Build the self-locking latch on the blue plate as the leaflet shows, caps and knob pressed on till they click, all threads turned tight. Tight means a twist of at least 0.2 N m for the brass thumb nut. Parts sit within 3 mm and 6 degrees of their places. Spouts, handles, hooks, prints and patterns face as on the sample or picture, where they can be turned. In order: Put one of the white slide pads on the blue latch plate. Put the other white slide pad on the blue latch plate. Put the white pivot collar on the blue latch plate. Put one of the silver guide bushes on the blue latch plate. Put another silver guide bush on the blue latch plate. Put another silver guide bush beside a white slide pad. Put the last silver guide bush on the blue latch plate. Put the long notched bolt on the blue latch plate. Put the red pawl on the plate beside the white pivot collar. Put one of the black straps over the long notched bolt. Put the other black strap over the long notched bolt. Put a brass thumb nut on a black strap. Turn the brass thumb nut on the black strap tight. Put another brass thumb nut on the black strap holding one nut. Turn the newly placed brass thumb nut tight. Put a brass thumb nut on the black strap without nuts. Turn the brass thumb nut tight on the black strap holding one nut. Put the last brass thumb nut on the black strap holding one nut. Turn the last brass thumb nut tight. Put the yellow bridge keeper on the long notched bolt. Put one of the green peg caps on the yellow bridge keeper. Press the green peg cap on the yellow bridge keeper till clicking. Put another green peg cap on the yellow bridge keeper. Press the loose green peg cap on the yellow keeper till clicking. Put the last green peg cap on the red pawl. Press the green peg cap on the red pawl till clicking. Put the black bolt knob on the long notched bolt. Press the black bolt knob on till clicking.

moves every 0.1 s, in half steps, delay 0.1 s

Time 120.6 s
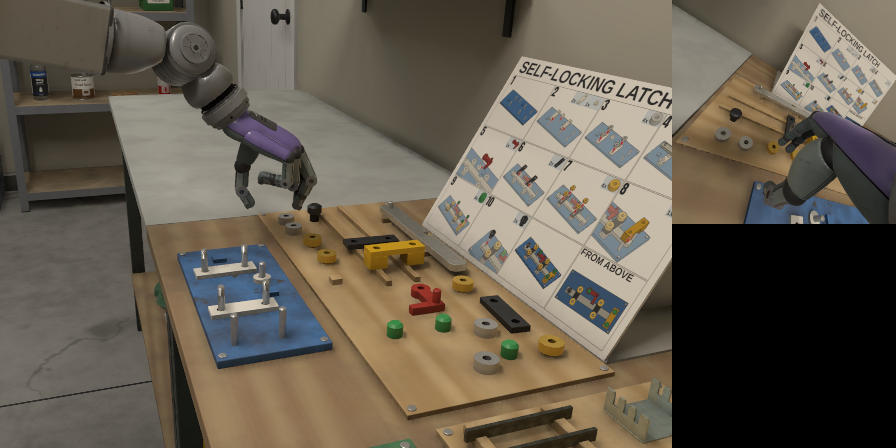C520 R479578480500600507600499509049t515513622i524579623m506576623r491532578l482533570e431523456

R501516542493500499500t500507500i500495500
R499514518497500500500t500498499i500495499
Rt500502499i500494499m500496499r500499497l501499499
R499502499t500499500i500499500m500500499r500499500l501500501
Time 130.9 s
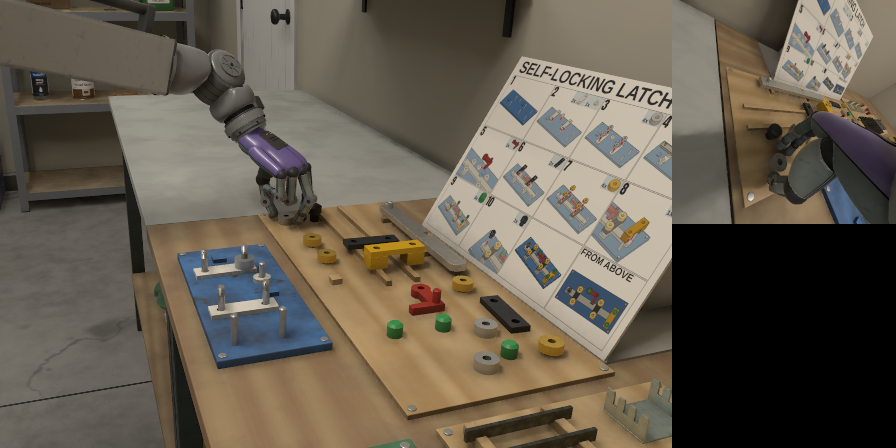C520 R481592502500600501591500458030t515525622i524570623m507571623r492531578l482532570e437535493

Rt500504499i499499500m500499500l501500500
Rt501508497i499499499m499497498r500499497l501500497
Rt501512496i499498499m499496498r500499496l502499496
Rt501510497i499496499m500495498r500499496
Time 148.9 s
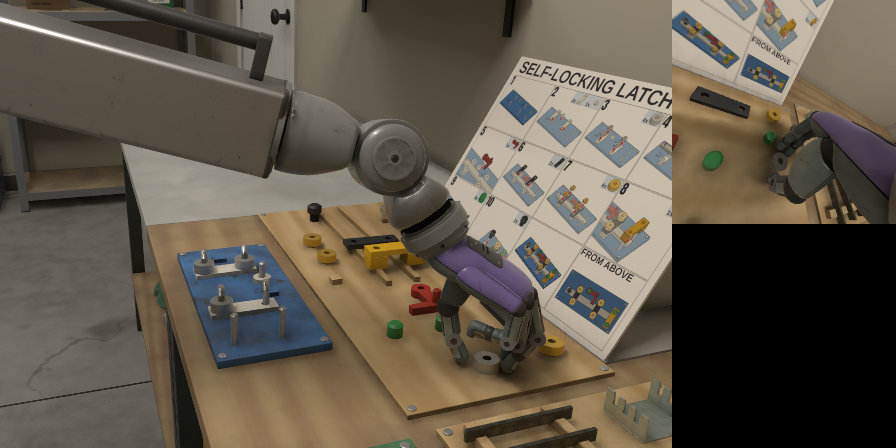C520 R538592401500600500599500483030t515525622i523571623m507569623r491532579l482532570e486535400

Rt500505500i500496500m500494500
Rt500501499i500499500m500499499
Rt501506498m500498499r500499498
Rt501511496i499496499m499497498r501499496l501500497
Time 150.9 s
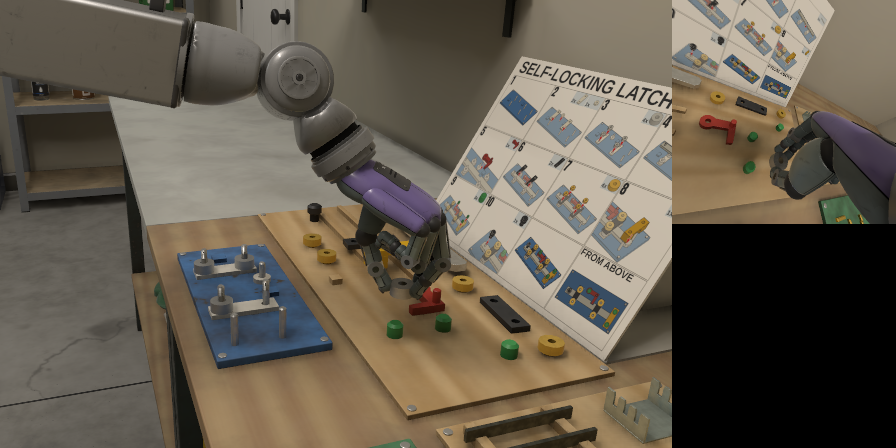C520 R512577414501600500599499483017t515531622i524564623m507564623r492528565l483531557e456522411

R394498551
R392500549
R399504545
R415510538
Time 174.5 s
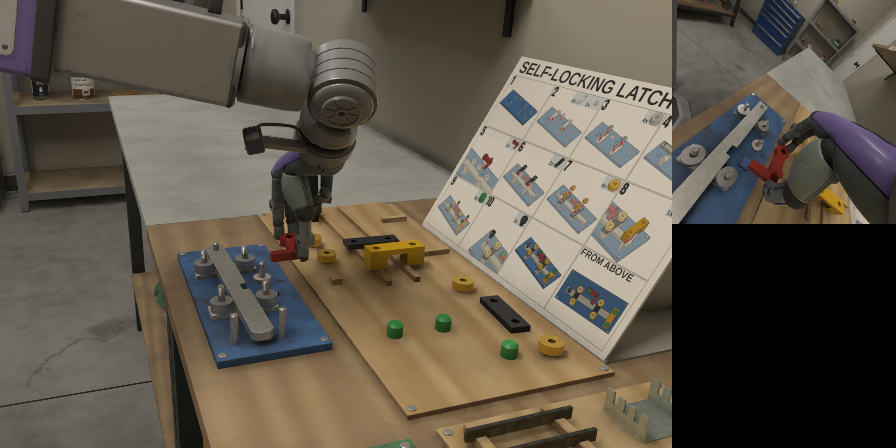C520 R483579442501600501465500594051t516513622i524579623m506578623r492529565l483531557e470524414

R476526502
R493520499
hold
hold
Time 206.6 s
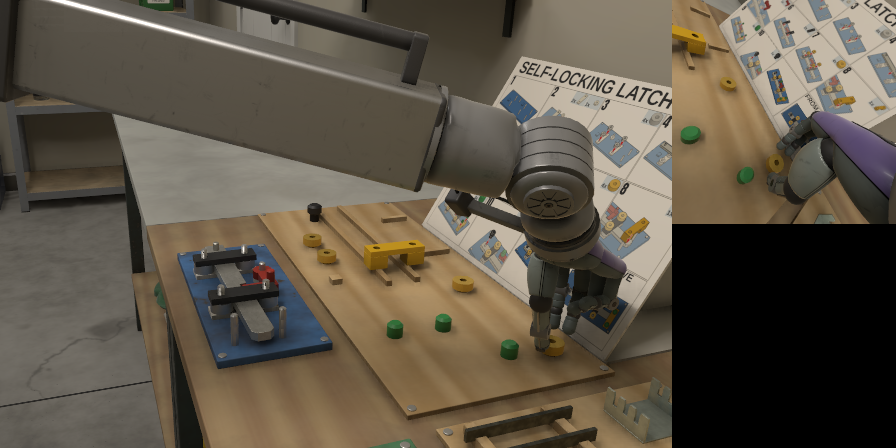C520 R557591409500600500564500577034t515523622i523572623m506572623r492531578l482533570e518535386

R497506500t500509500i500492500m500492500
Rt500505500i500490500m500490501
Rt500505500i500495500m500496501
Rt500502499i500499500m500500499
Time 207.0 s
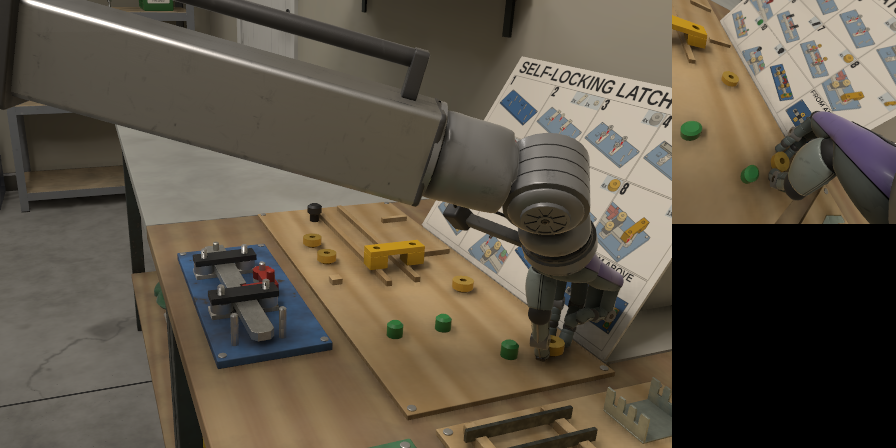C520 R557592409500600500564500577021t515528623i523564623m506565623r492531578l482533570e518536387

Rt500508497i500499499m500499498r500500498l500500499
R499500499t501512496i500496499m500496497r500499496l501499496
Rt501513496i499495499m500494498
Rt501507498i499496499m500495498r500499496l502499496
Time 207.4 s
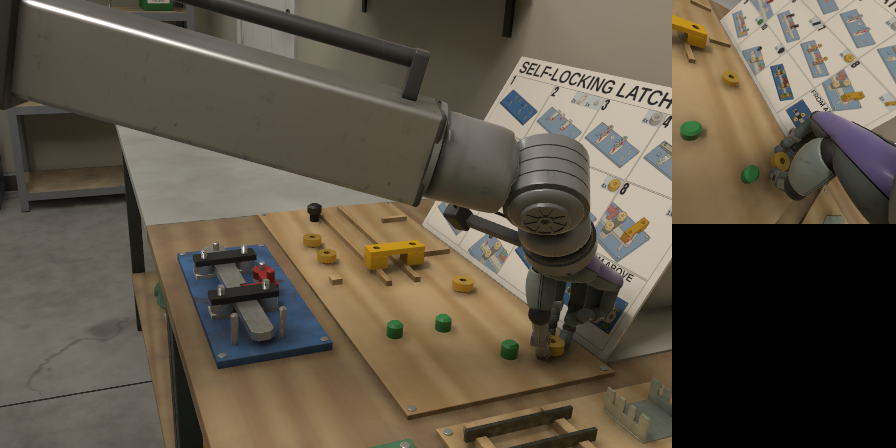C520 R557592409500600500564500577019t515530622i524564623m506566623r492531577l482532569e518536387

Rr500499496l502500496
Rr500499496l501500496
R499490499m500496499r500499496l501499496
R499478499r500499496l500499496
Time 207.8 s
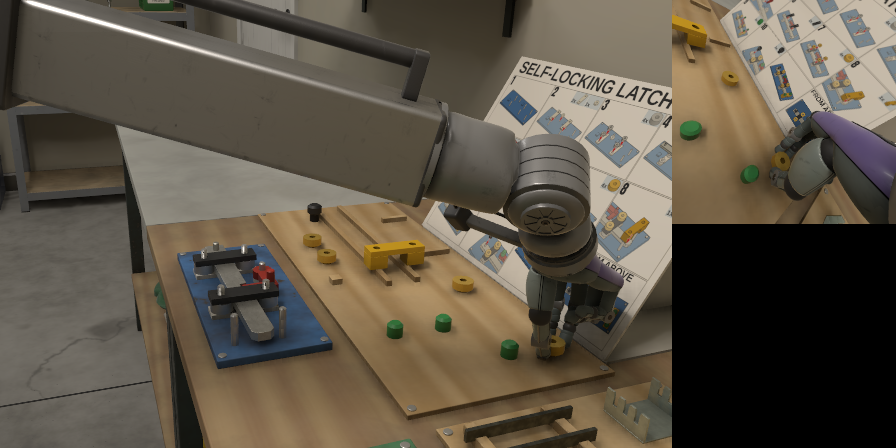C520 R557592409500600500564500577019t515530622i523564623m506565622r492530573l483531563e518536387

R497456500r500499496l500500496
R497432500r500499496
R497428500r500499496
R499438499
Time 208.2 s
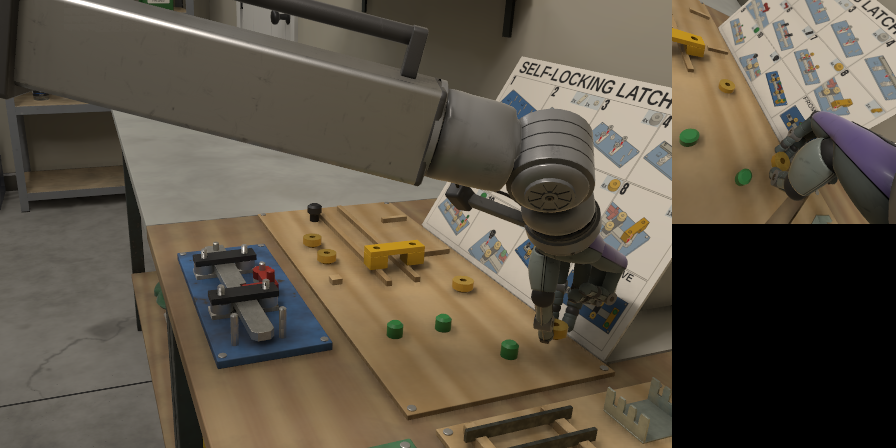C520 R557586409501600500564500577019t515530622i523564623m506565623r492529568l483531559e517530387

R497462500t500508497m500495498r500500497l501500499
Rt501510497i500495499m500494498
Rt501511497r500500497
hold
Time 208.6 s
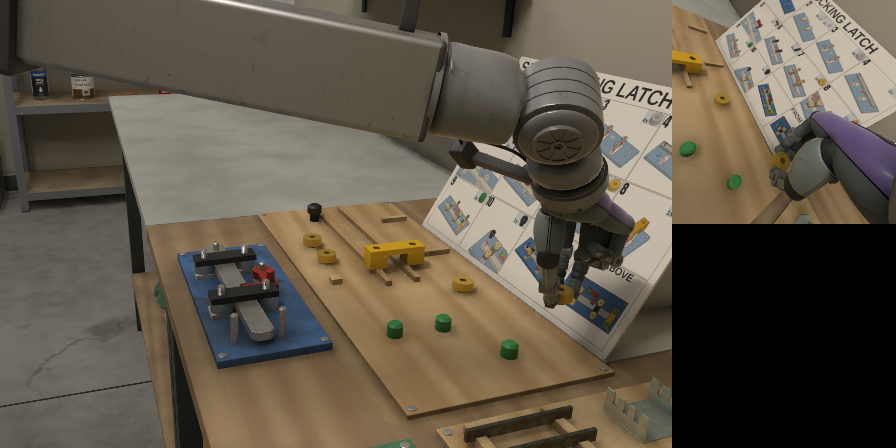C520 R557577409500600500564500577019t515530621i524564623m507565623r492528566l484531557e517523387

Ri499495499r500501498
B499499500
B496492500
B489478500
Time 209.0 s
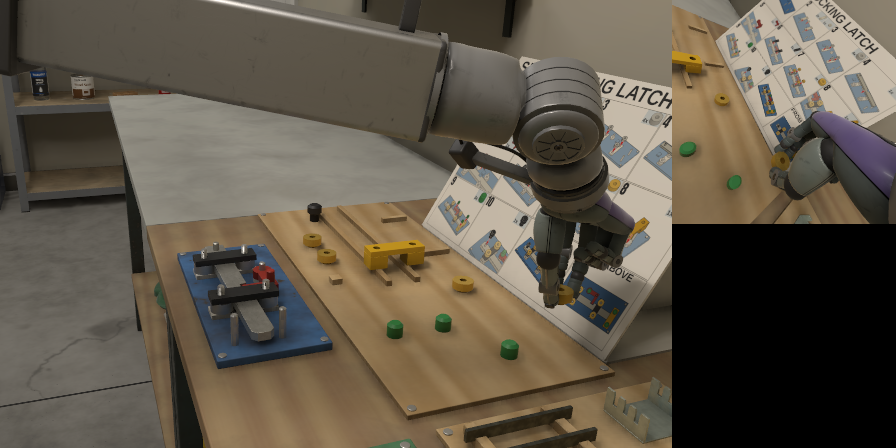C520 R557577409500600500564500577019t515531622i524564623m507565623r492529565l484531557e517523387

B482464500
B478455500
Rt501508498i499496499r499500498 B478455500
Rt501506498i499497499m499495498 B481461499
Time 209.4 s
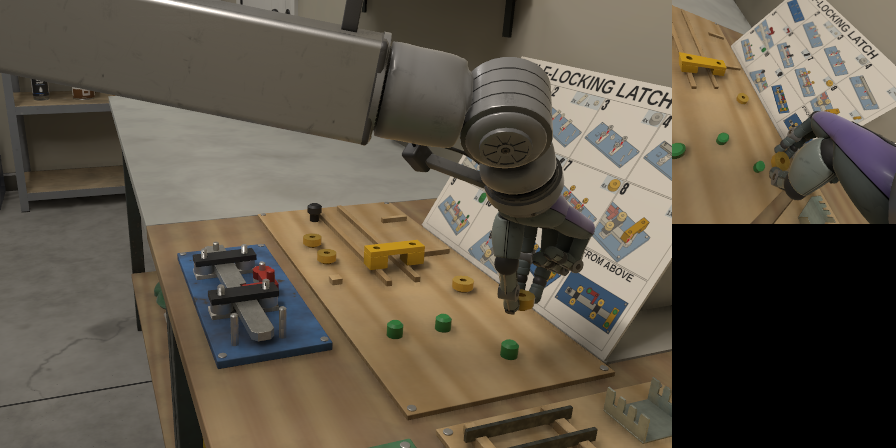C520 R543577404501600500564500577019t515531622i524564623m507565623r492529565l484531557e503522381

Rl500500501 B487474499
hold
Rt500508498m500496499
hold
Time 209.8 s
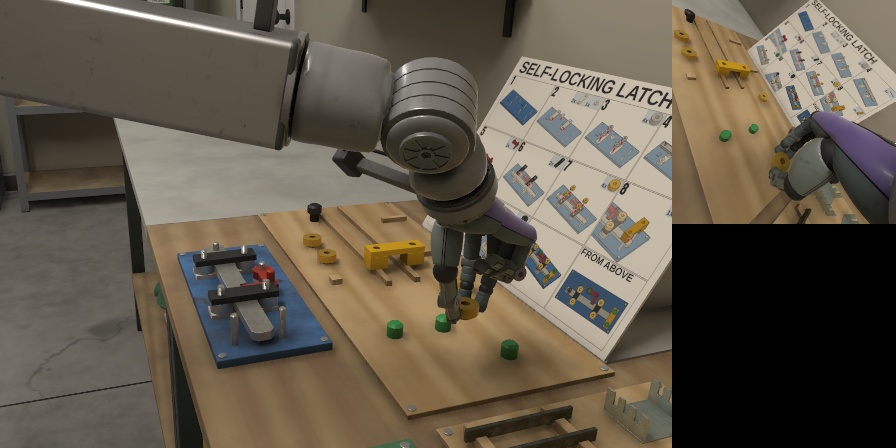C520 R531577400501600500564499577019t516530622i523564622m506565622r492529564l483531557e492523377

hold
hold
R489494503500496500500
R482496510500492500500
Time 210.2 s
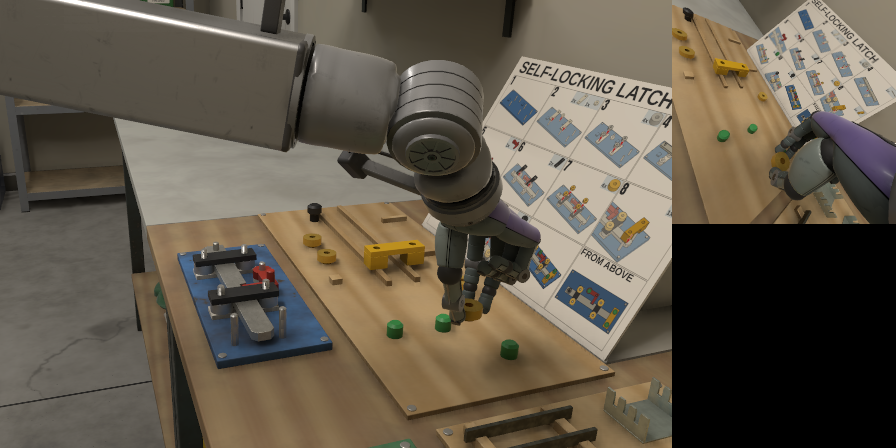C520 R532577400500600500564500577019t515530622i523564622m506565623r492529564l483531557e491523377

R468496522500484500500
R453496532500476500500
R435496543500466500500
R425496550500462500500
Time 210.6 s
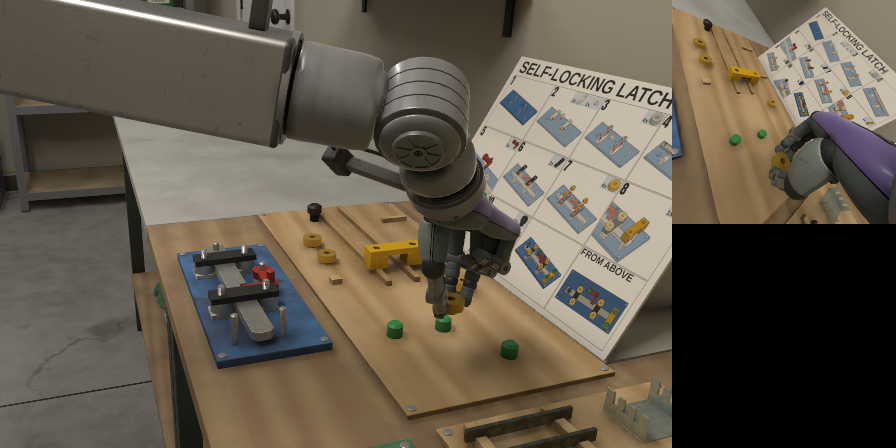C520 R525577404501600500554500584019t515530622i523564622m506565623r492529564l483531557e487523381

R421496552500460500500
R421496552501458501500t500509498i500496500m500494498
R421498552501458501500t500510497i500495499
R422498553501458501500t500511497
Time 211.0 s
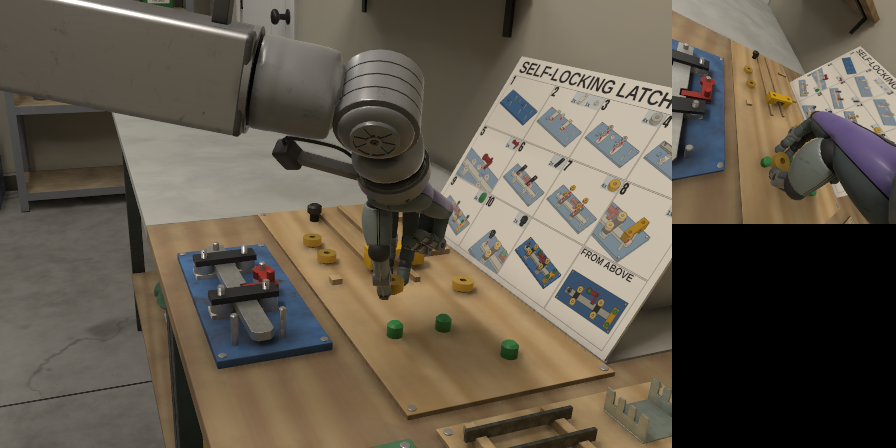C520 R510577414501600500529500596019t515530622i524564623m506565623r492529564l483531557e479522387

R421496552500458500500t501512496i499494498m500492497
R419496553500458500500i499494499l501500500
R419496553501458501500
R419498553500458503500
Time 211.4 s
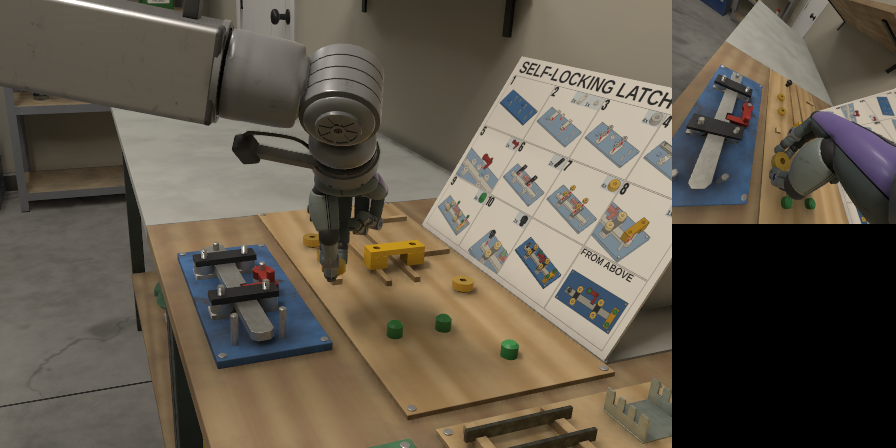C520 R495577425501600500502500600018t515530622i524563623m507565623r492529564l483531556e472522396

R421498552500458503500
R422498553500458500500
R422496553500458500500
R421498552500460500500
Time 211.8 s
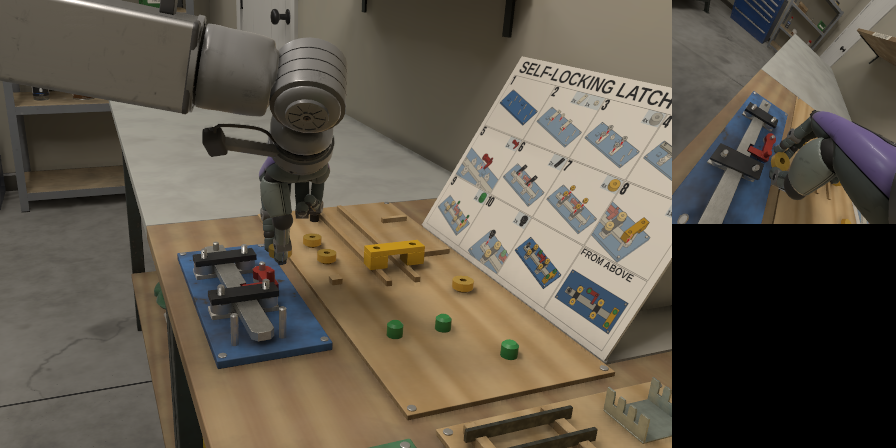C520 R482577434501600500477500597018t515530622i524563623m507565623r492529564l483531556e467522404

R419498553500460503500
R421500552501460501500
R430506547501462501500
R440512540501468501500
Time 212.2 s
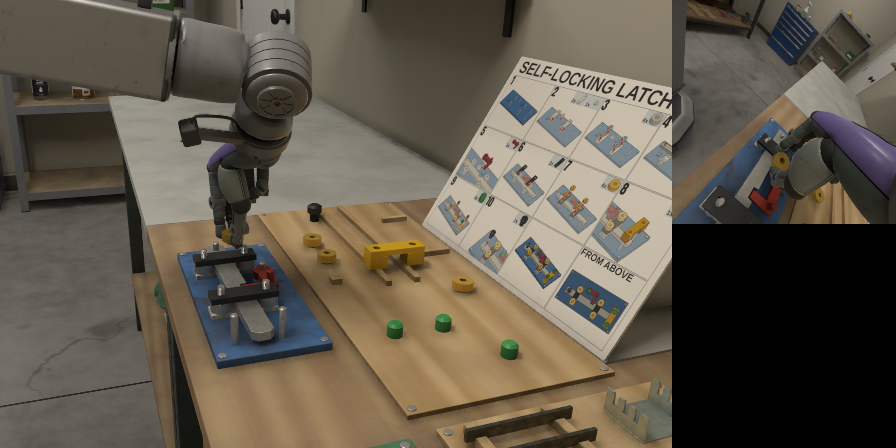C520 R465577445501600500449500586018t515530622i524563623m507565623r492529564l483531556e457522418

R458516527499478501500
R476514513500486500500t501510497i499495499
R490510504500488500500t501509498i499496499m499493498
R497502500501482501500t501508498m499494498
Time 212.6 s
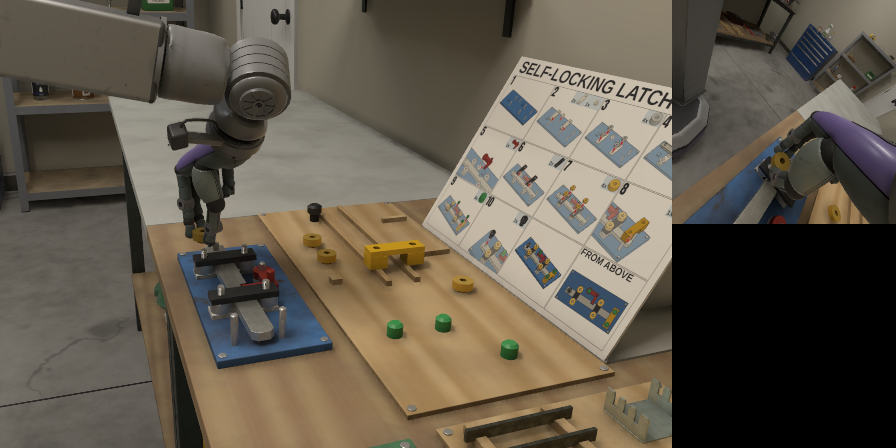C520 R458580450500600500438500578018t515530622i524563623m507565623r492529564l483531556e454524423

R499498499501464501500l500500501
R499498499500446500500m500495498
R500498500500426500500i500497499
R500498500500416500500t501511497i499496499l501500501
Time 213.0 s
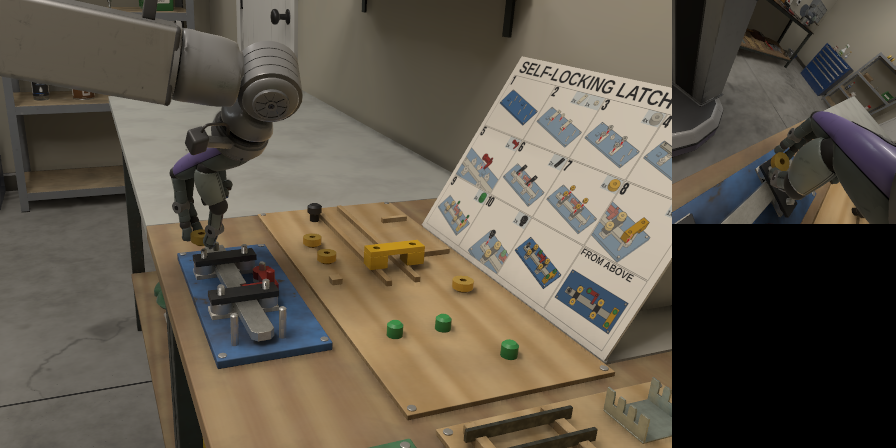C520 R458581450500600501419500558019t516530622i524563623m506564623r492529564l483531556e460525431

R500498500500418500500t501512496m500494497
R499498499499428501500t501513496i499495499m500493497
R499498499499450501500
R497498500499468501500
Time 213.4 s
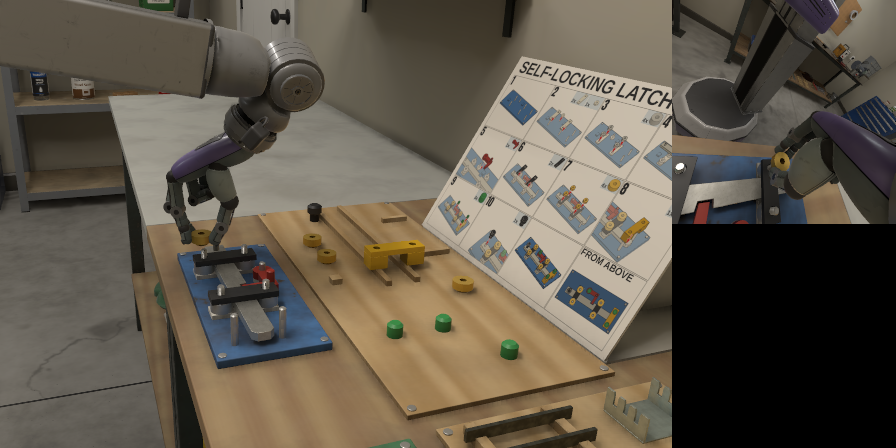C520 R458581450500600501401500515018t516530622i523563623m506564622r492529564l483531556e463525440

R499498499499484499500i499494499
Rt500508497i499496499m500495498
hold
hold
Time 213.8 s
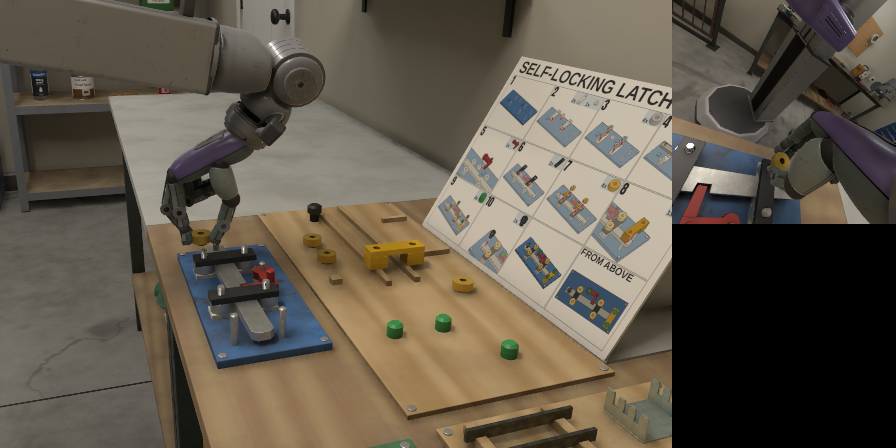C520 R458580450500600500400500500018t516530622i523563623m506564622r492529564l483531556e463525444

hold
hold
R500502497
R501504499
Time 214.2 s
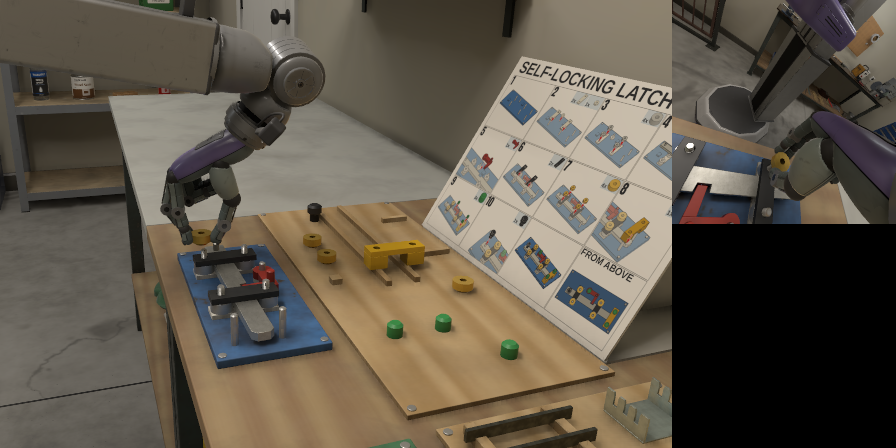C520 R458581450500600500400500500019t515530622i523563623m506564622r492529564l483531556e463525444

R501506499
R499504499
R499506499
R499506499
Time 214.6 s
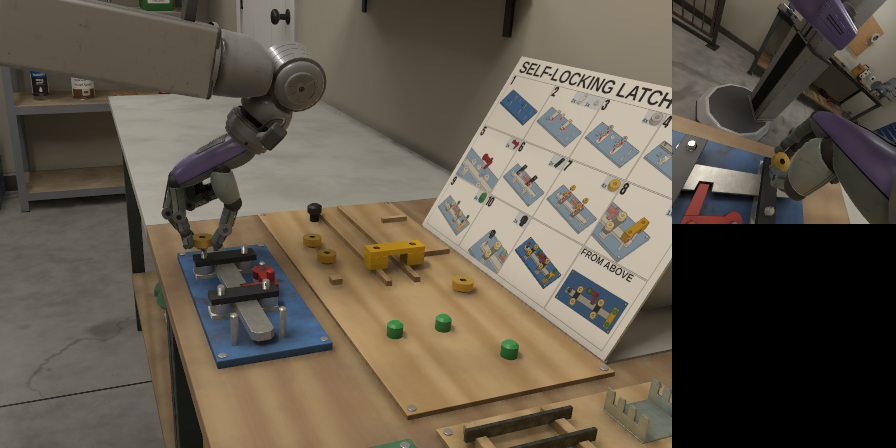C520 R458582450500600500400500500019t515530622i523563623m506564622r492529564l483531556e463526444

R499508499
R499506499
Rt501510498
Rt501511497i500496499m499494498
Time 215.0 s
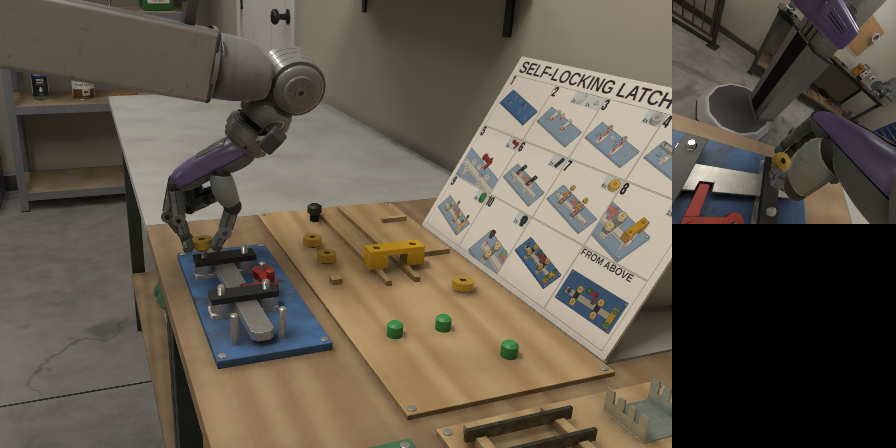C520 R458583450500600500400500500018t515530622i523563623m506564622r492529564l483531556e463528444

Rt501512497i500495499m499493498
hold
Rm500493498
R501500499
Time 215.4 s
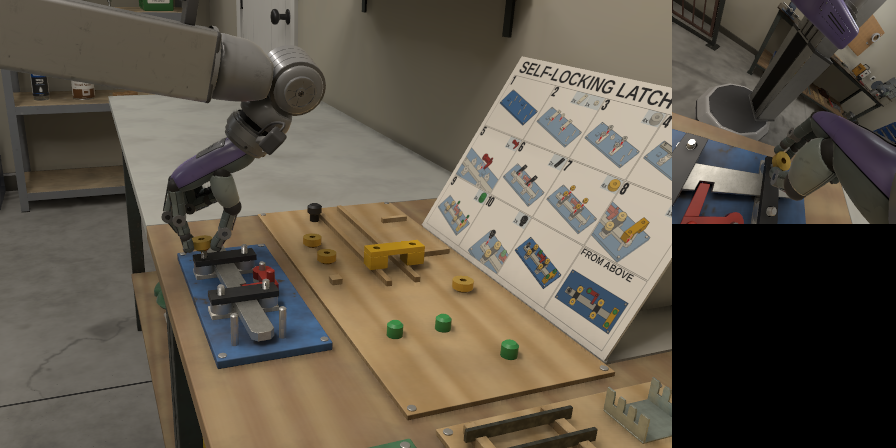C520 R458583450500600500400500500018t516530622i524563623m506564622r492529564l483531556e463528444

R501492499
R501490499
Rt500509497
R499494499t500508498i499497499m500494498
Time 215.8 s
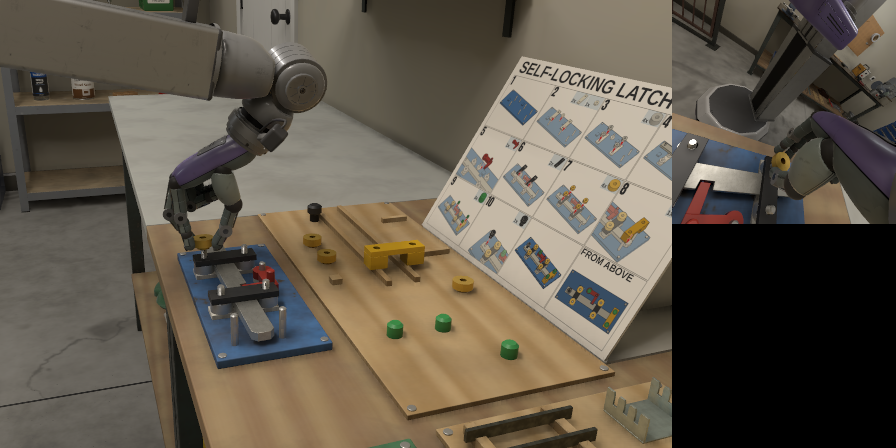C520 R458582450500600500400500500018t516530622i524563623m506565623r492529564l483531556e463527444

R499496499
hold
Rm500495498
hold
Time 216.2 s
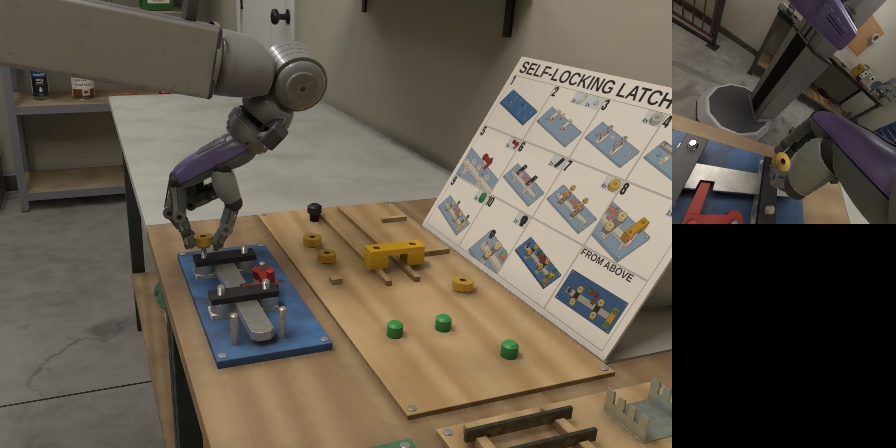C520 R458582450500600500400500500019t515530622i524563622m506564623r492529564l483531556e463526444

hold
R499500499
R499502499
R499504499
R499506499
R499508499
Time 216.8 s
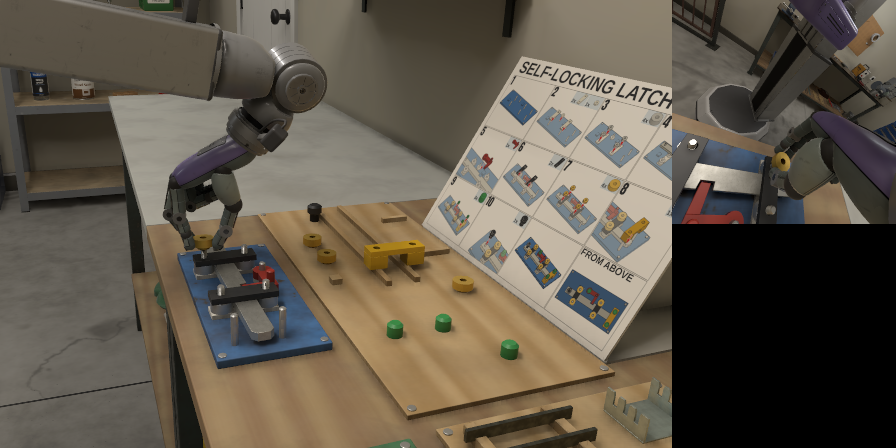C520 R458583450500600500400500500019t515530622i524563622m506564623r492529564l483531556e463527444

R499508499
hold
R499502499
hold
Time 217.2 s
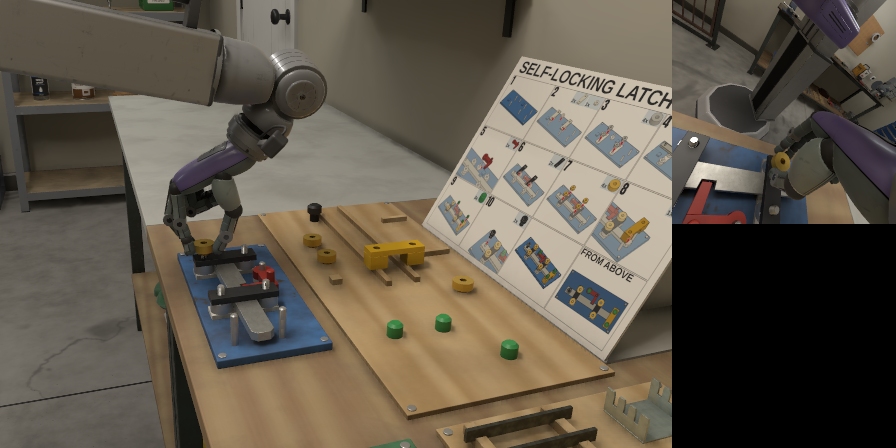C520 R458584450500600500400500500019t515529622i524563622m506564622r492529564l483531556e463528444

hold
Rt500511497m500495498
R499500499501506499500t500512496i499496499m500494498
R499500499501516499500t500513496
R499500499500536500500
R497500500500558500500t501513496
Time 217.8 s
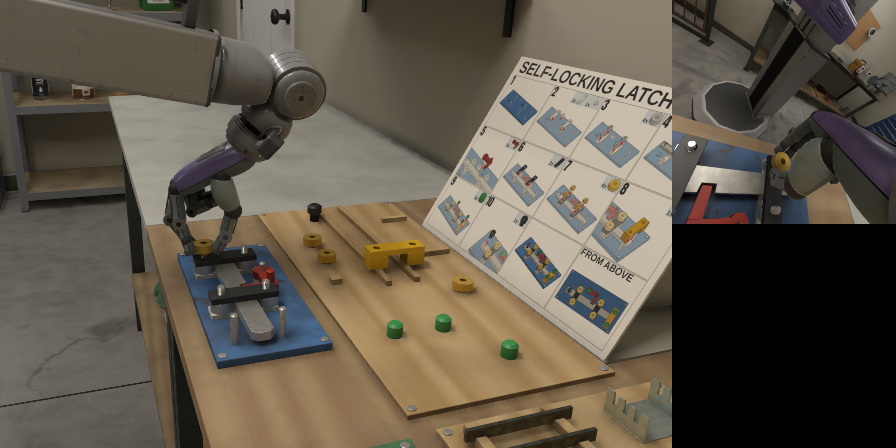C520 R458584450500600500401500511018t515530622i523562622m506564622r492529564l483531556e463528441

R497500500500582500500
R497500500500600500500
R499500499500614500500
R499500499501616499500
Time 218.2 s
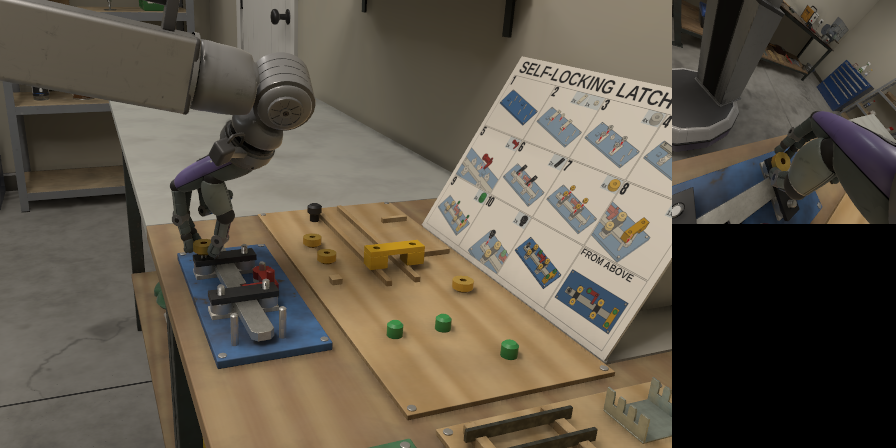C520 R458584450500600499426500567018t515530622i523563622m506564622r492529564l483531556e458528427

R497500500501616499500
R500500500501616499500
R500500500501616499500
R499500499500616497500
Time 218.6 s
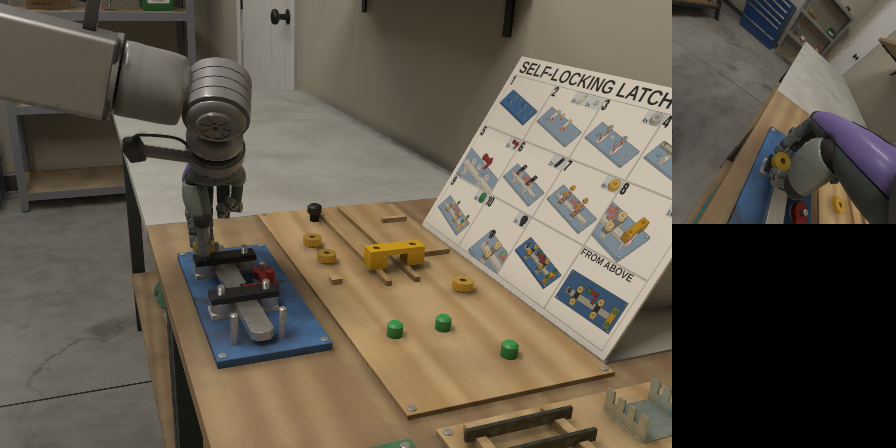C520 R458584450499600500485500599018t516530622i523563622m506564622r492529564l483531556e445528418

R499500499500616497500
R499500499500616497500
R499500499500612497500
R499500499499604499500
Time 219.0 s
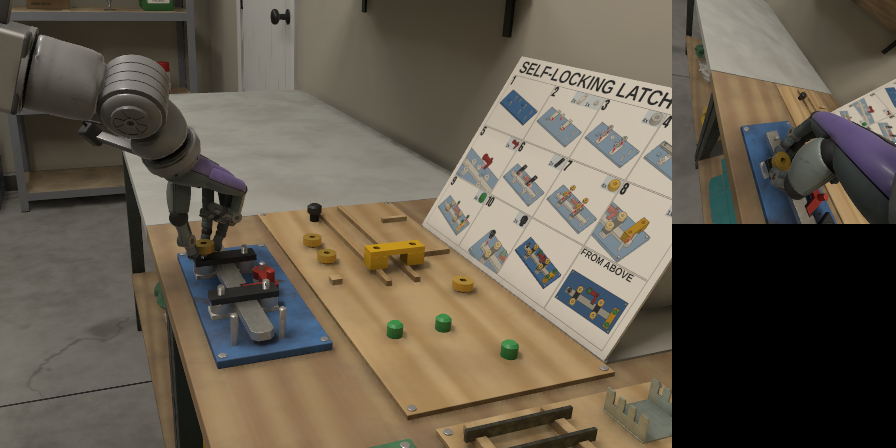C520 R458584450499600500559501581018t516530622i523563622m506565622r492529564l483531556e424527417

R499500499499596499500
R500500500499594499500t500511496i499494499m500492497
R500500500499594499500
R499500499499598499500
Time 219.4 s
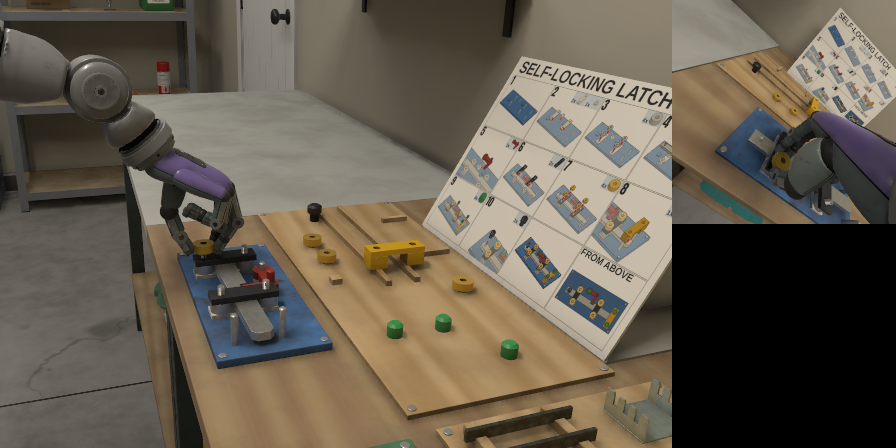C520 R458584451499600500596501528018t515531622i523563623m506565622r492529564l483531556e412526427

R500500497497606500500
R500498497497614500500
R500498497497618500500
R500500497497618500500
